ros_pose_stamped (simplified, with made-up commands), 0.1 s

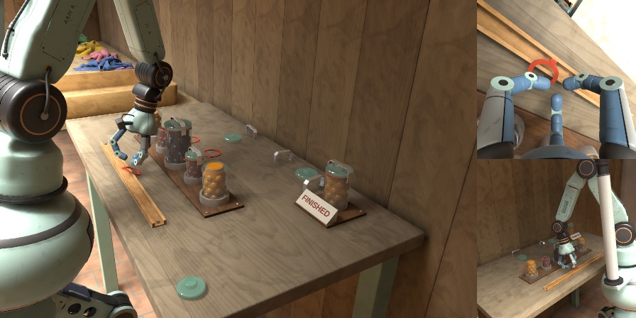R 193 155 29, -33 0 -94, -12 99 4, 22, tips 0 -19 133, 16 9 132, -16 10 132. Base. Camera -39 -840 491, 45 79 -42, 87 -49 2
pose: {position: {x: 0.1935, y: 0.1554, z: 0.0286}, orientation: {x: 0.064, y: -0.984, z: -0.010, w: 0.166}}
gripper: {position: 0.0219}
thumb: {thumb_x: 0.0000, thumb_y: -0.0190, thumb_z: 0.1326}
index: {index_x: 0.0164, index_y: 0.0093, index_z: 0.1320}
middle: {middle_x: -0.0162, middle_y: 0.0096, middle_z: 0.1325}
base: {forward: 0.0000, left: 0.0000, turn_left: 0.000}

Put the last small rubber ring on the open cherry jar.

pose: {position: {x: 0.1908, y: 0.1554, z: 0.0236}, orientation: {x: 0.064, y: -0.984, z: -0.012, w: 0.167}}
gripper: {position: 0.0220}
thumb: {thumb_x: 0.0000, thumb_y: -0.0183, thumb_z: 0.1318}
index: {index_x: 0.0168, index_y: 0.0094, index_z: 0.1321}
middle: {middle_x: -0.0166, middle_y: 0.0093, middle_z: 0.1321}
